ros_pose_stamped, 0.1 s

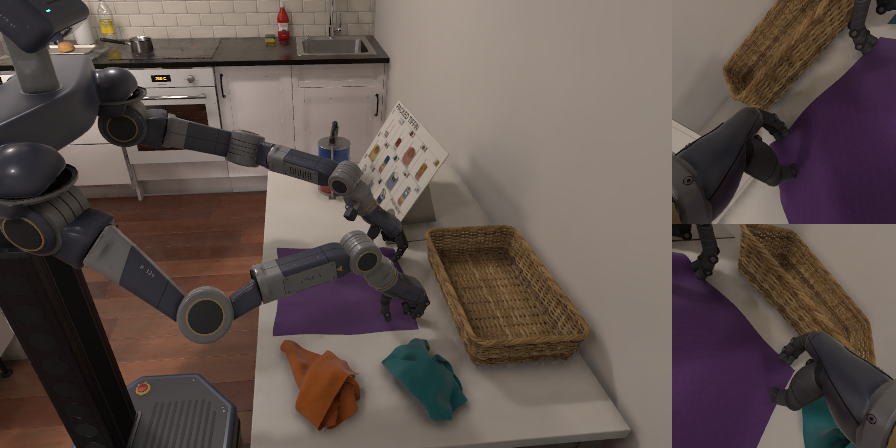R 707 -138 863, -2 0 -100, 97 22 -2, 44, tips 15 17 124, 24 76 125, 7 77 125, -10 40 66, -21 39 59. L 707 86 862, -2 0 -100, -97 23 2, 45, tips 15 -17 125, 24 -76 126, 6 -77 125, -10 -40 66, -21 -39 59. Base. Camera 499 -874 1604, 7 83 -55, 100 -8 0
right_pose: {position: {x: 0.7071, y: -0.1377, z: 0.8632}, orientation: {x: -0.624, y: -0.782, z: 0.007, w: 0.005}}
right_gripper: {position: 0.0444}
right_thumb: {thumb_x: 0.0151, thumb_y: 0.0171, thumb_z: 0.1243}
right_index: {index_x: 0.0235, index_y: 0.0765, index_z: 0.1254}
right_middle: {middle_x: 0.0067, middle_y: 0.0766, middle_z: 0.1250}
right_ring: {ring_x: -0.0098, ring_y: 0.0399, ring_z: 0.0657}
right_little: {little_x: -0.0209, little_y: 0.0388, little_z: 0.0592}
left_pose: {position: {x: 0.7073, y: 0.0862, z: 0.8617}, orientation: {x: 0.622, y: -0.783, z: -0.007, w: 0.006}}
left_gripper: {position: 0.0447}
left_thumb: {thumb_x: 0.0151, thumb_y: -0.0170, thumb_z: 0.1245}
left_index: {index_x: 0.0236, index_y: -0.0765, index_z: 0.1255}
left_middle: {middle_x: 0.0062, middle_y: -0.0769, middle_z: 0.1253}
left_ring: {ring_x: -0.0096, ring_y: -0.0400, ring_z: 0.0664}
left_little: {little_x: -0.0208, little_y: -0.0389, little_z: 0.0594}
base: {forward: 0.0000, left: 0.0000, turn_left: 0.000}

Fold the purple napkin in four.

right_pose: {position: {x: 0.7068, y: -0.1377, z: 0.8609}, orientation: {x: -0.624, y: -0.782, z: 0.007, w: 0.005}}
right_gripper: {position: 0.0446}
right_thumb: {thumb_x: 0.0152, thumb_y: 0.0169, thumb_z: 0.1243}
right_index: {index_x: 0.0236, index_y: 0.0766, index_z: 0.1255}
right_middle: {middle_x: 0.0060, middle_y: 0.0768, middle_z: 0.1250}
right_ring: {ring_x: -0.0099, ring_y: 0.0400, ring_z: 0.0653}
right_little: {little_x: -0.0215, little_y: 0.0388, little_z: 0.0589}
left_pose: {position: {x: 0.7066, y: 0.0860, z: 0.8588}, orientation: {x: 0.622, y: -0.783, z: -0.007, w: 0.007}}
left_gripper: {position: 0.0448}
left_thumb: {thumb_x: 0.0153, thumb_y: -0.0167, thumb_z: 0.1246}
left_index: {index_x: 0.0236, index_y: -0.0764, index_z: 0.1255}
left_middle: {middle_x: 0.0062, middle_y: -0.0769, middle_z: 0.1254}
left_ring: {ring_x: -0.0097, ring_y: -0.0400, ring_z: 0.0666}
left_little: {little_x: -0.0205, little_y: -0.0389, little_z: 0.0593}
base: {forward: 0.0000, left: -0.0001, turn_left: 0.000}
